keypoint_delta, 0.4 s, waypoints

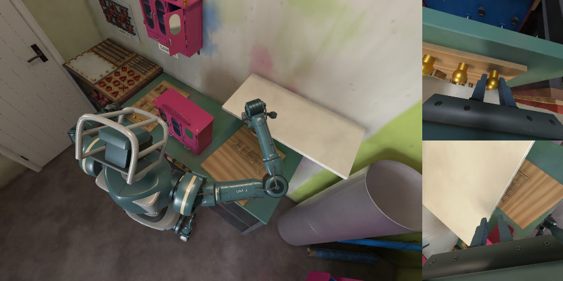R 217 768 572, 15 91 39, 12 37 -92, 22. L -590 1201 951, 45 65 61, -81 0 59, 25. Base. Camera 1234, 3 86 51, 100 -3 0

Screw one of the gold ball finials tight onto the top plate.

R500500500 L553383489553507460531499451 B500500500
